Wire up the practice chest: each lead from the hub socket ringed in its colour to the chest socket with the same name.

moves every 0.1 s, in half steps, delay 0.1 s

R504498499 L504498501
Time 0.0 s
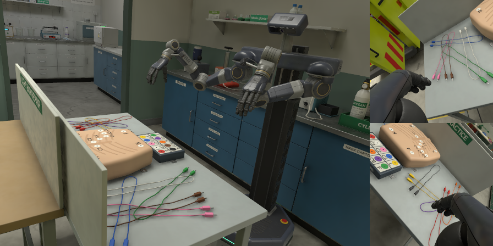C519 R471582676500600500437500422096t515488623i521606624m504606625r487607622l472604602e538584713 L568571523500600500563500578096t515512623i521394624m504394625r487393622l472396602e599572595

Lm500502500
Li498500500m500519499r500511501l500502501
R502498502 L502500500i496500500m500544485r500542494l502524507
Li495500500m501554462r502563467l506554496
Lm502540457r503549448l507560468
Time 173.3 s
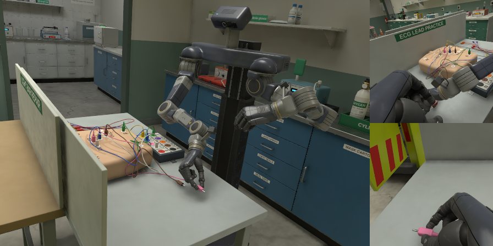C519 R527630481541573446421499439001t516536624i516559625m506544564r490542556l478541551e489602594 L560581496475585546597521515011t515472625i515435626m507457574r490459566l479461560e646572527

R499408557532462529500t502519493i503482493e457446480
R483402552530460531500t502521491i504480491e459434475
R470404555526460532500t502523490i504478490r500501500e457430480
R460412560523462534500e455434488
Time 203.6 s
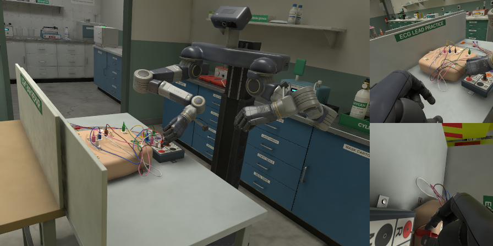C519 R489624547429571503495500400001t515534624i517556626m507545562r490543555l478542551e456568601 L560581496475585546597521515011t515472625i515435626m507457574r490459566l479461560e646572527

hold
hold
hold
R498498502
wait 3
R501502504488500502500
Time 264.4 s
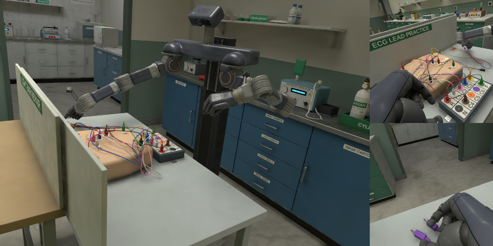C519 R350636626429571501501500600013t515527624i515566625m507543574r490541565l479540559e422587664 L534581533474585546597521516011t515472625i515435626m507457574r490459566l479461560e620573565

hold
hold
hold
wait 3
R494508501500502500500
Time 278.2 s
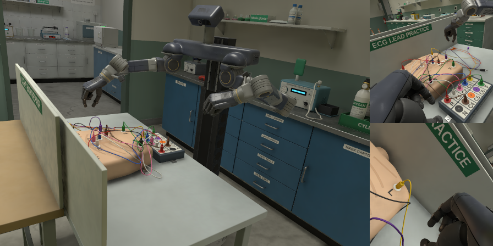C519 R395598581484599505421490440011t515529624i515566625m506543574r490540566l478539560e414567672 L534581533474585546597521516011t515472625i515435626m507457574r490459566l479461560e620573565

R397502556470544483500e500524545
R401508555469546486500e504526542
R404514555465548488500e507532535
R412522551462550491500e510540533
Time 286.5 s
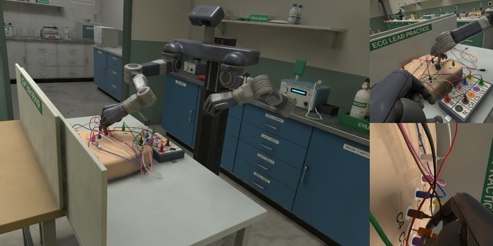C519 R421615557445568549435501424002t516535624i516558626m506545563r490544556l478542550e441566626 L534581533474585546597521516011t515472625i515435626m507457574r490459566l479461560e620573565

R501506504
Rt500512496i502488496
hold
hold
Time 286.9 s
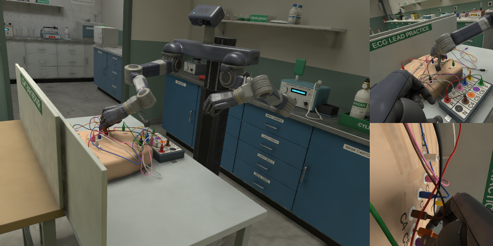C519 R421616557445568548435501424002t516535624i516558626m506545563r490544556l478542550e441566626 L534581533474585546597521516011t515472625i515435626m507457574r490459566l479461560e620573565

hold
R501504504498500502500
R503510506495500505500t501513496i502486495
R503514506491500508500t502514495i503485494
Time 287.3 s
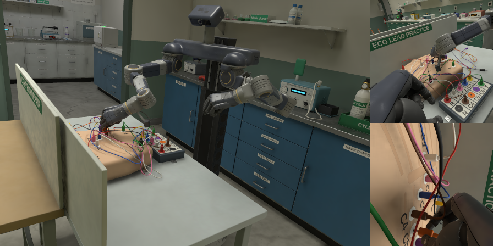C519 R421616557444568548435500424002t515535624i516558626m506545563r490544556l478542550e441567626 L534581533474585546597521516011t515472625i515435626m507457574r490459566l479461560e620573565

R501516508491500508500t502517494i503482493
R501516508491500506500t503520493i504479492
R501518508493500505500t503522491i504477490
R501520508493500505500t505525490i504474488
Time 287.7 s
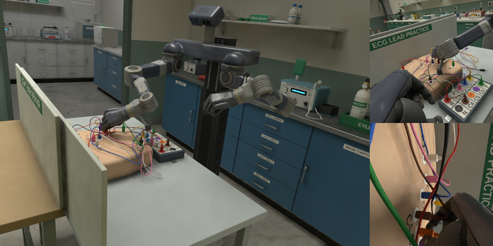C519 R422619558440567543435490424000t512537624i519558626m506545563r490544556l478542550e440569627 L534581533474585546597521516011t515472625i515435626m507457574r490459566l479461560e620573565

R503522507495500505500t506526488i501471485
R501522508495500505500t507526489
R502520510496500503500
R502520510i505471486
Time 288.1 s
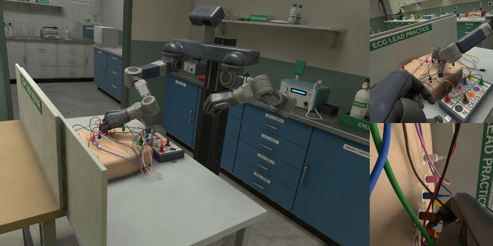C519 R422620558437567539436482426000t509538623i516558626m506545563r490544556l478542550e440571627 L534581533474585546597521516011t515472625i515435626m507457574r490459566l479461560e620573565

hold
hold
hold
hold
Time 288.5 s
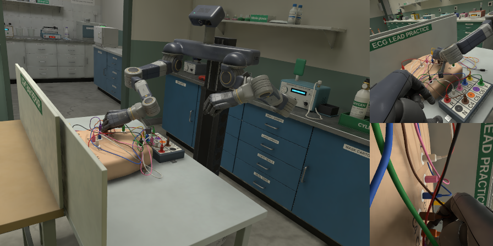C519 R422620558436567539435482426000t509538623i516558626m506545563r490544556l478542550e440571627 L534581533474585546597521516011t515472625i515435626m507457574r490459566l479461560e620573565

R499510506
R499502504t508520492i504477489m500500502r500499501l500499501
R499500504502498500500t507506498i502491496m500499505r500498505l501499502
R501498504t505493501i498504500m500500507r500499506l501498507
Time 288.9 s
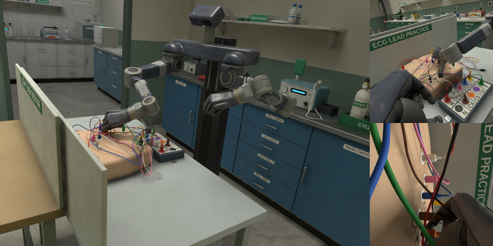C519 R422620558437567539435483426000t510537623i518558626m506545564r490543556l478542551e440570628 L534581533474585546597521516011t515472625i515435626m507457574r490459566l479461560e620573565

Rt504491501i498507500m500499509r500498508l501498508
R498498502t504491501i498507500
Rt502495501i499505500e503494495
Rt500499500i499501500r500500502
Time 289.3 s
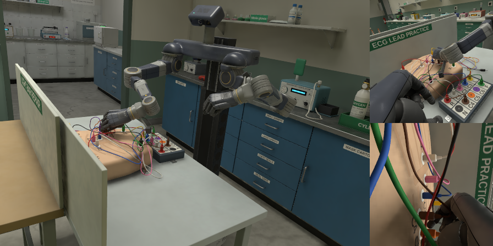C519 R422620558437567539436483425011t515528624i515565625m506544574r490540565l479539559e440570628 L534581533474585546597521516011t515472625i515435626m507457574r490459566l479461560e620572565

Rr500500501
hold
R502496502 L502498502
R510478498 L515498495496500499500
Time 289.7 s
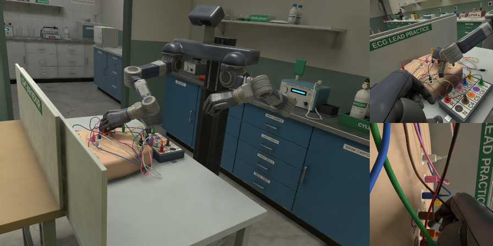C519 R422620557437567539436483425011t515528624i515565625m506544574r490540566l479539559e440569627 L534581533474585546597521516011t515472625i515435626m507457574r490459566l479461560e620572565

R518458497500498498500 L530498486492498500500
R523442504494486489500 L549498477489498498500
R519432515488470480500e438462550 L565498467487498498500e514488512
R506434533484456468500e410464594 L578496459487498498500e517482513
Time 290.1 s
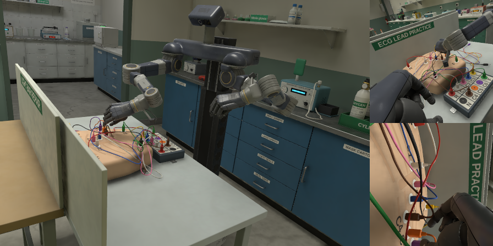C519 R426608557438573529444484419011t515528624i515565625m506544574r490540566l479539559e434564632 L544581527474588539596521516011t515472625i515435626m507457574r490459566l479461560e622571567

R495442550484446458500 L589496453487496496500
R489452561487440454500 L590496450485496497500
R488462565491440453500 L589498453485498497500e504480499
R498470565495440450500 L578500459487498496500e504476497
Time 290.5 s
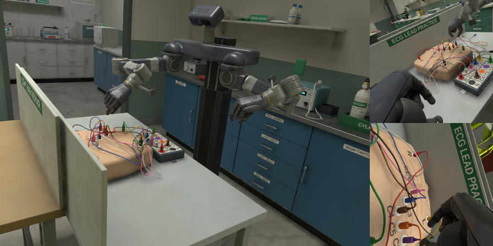C519 R425599568459591499478489403011t515528624i515565625m506544574r490540566l479539559e415563664 L564581515475592529596521516011t515472625i515435626m507457574r490459566l479461560e625568569

R512474563499440449500 L563500466487498496500
R526480562505442450500 L544498475491498498500
R538486562509442451500 L530498484494498499500
R552492559513444453500 L515498493496500499500
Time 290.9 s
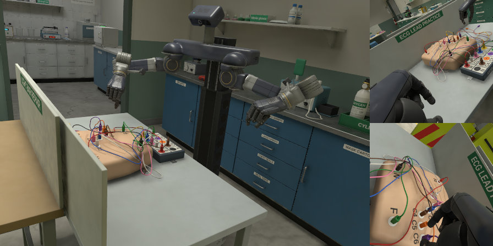C519 R433595581497600492519493402011t515528624i515565625m506544574r490540566l479539559e414569683 L575581509475594523596521516011t515472625i515435626m507457574r490459566l479461560e625565568

R564496557518446454500
R573500553520448457500
R578502546525448461500e505514462
R584502537530448464500e507504440 L500500502
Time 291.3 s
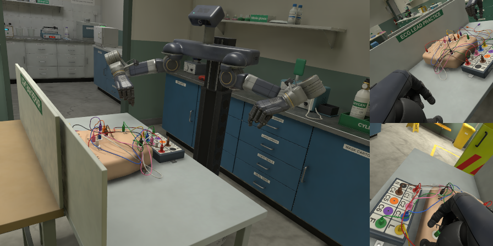C519 R449594593528595512553495415011t515528624i515565625m506544574r490540566l479539559e415575679 L575581508476595522597521516011t515472625i515435626m507457574r490459566l479461560e625565568

R588504526533448467500e512504422
R592506511535448471500e520502403
R591504499536452475500e530500391
R584502490531460482500e539500395
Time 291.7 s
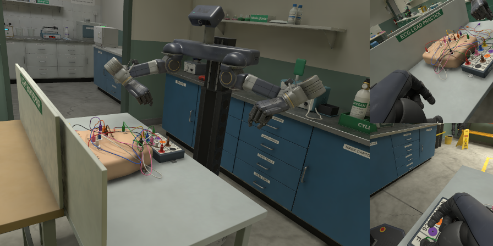C519 R469595597536580547581499441011t515528624i515565625m506544574r490540566l479539559e419575659 L575581508476595522597521516011t515472625i515435626m507457574r490459566l479461560e625565568

R573504486526468487500e542498411
R555502490517480493500
R540500495507492497500
R520500500
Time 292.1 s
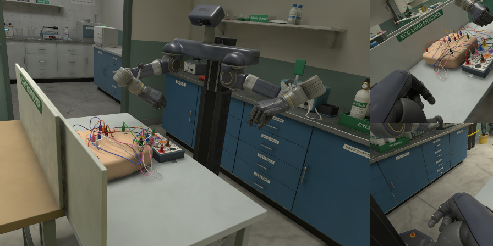C519 R482595594532571563589500455011t515528624i515565625m506544574r490540566l479539559e426575645 L575581508476595522597521516011t515472625i515435626m507457574r490459566l479461560e625565568

hold
hold
hold
B500499500
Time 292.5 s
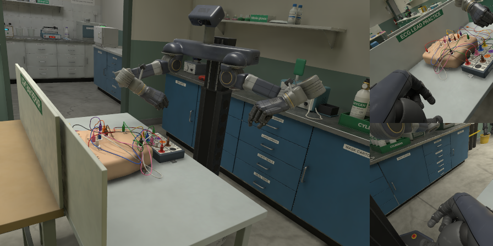C519 R482595594532570563589500455011t515528624i515565625m506544574r490540566l479539559e426575645 L575581508476595522597521516011t515472625i515435626m507457574r490459566l479461560e625565568

B501492500
B502480500
B504465500
B505453500
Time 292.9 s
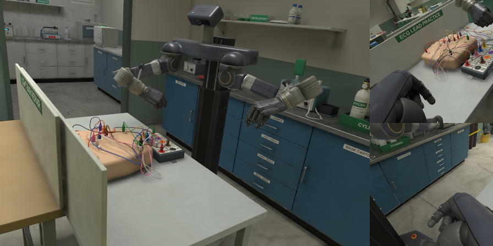C519 R477595598532571564589501455011t515528624i515565625m506544574r490540566l479539559e419575650 L570582512476594523596521516011t515472625i515435626m507457574r490459566l479461560e618565573

B506445500
B507442500
B507442500
B506447501
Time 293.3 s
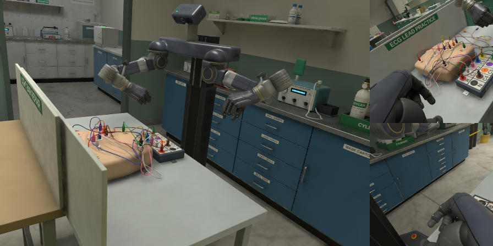C519 R454595613532571563589500455011t515528624i515565625m506544574r490540566l479539559e399575664 L547581527476595522597521516011t515472625i515435626m507457574r490459566l479461560e597565587

B505455501
B503466500
B502480500
hold
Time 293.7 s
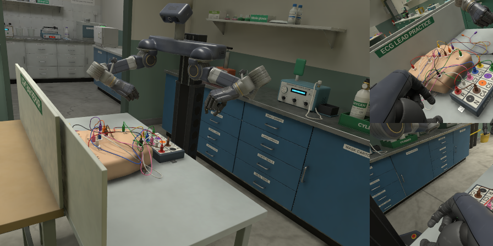C519 R441595623532571563589500455011t515528624i515565625m506544574r490540566l479539559e386575673 L534580537476595522597520516011t515472625i515435626m507457574r490459566l479461560e584565596

hold
hold
hold
hold
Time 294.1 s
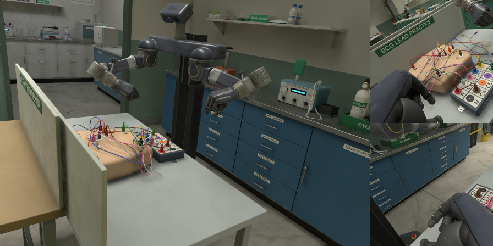C519 R443595621532571563589500455011t515528624i515565625m506544574r490540566l479539559e386575672 L536582535476594522596521516011t515472625i515435626m507457574r490459566l479461560e585565596

hold
hold
hold
hold
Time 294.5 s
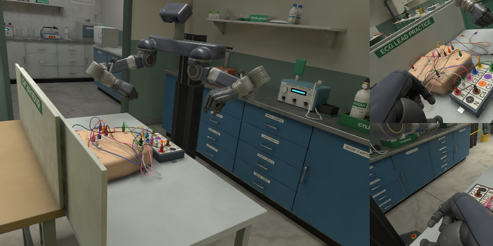C519 R442595622532571563589500455011t515528624i515565625m506544574r490540566l479539559e386575673 L535581536476595522597521516011t515472625i515435626m507457574r490459566l479461560e585565596

hold
R493518495
R487540484
R480560471
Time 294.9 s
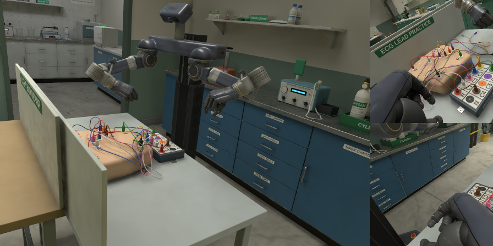C519 R441599620532571563589500455011t515528624i515565625m506544574r490540566l479539559e387577671 L535581536476595522597521516011t515472625i515435626m507457574r490459566l479461560e585565596

R477578462
R474598460e534514465
R477610466e540516462
R484604481e539522468
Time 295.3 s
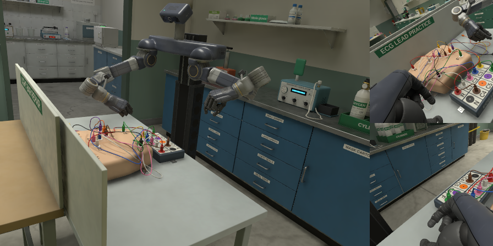C519 R436620611532570564589500455011t515528624i515565625m506544574r490540566l479539559e394581664 L535581536476595522597521516011t515472625i515435626m507457574r490459566l479461560e585565596

R493588495
R499566504
R502544510
R503520507
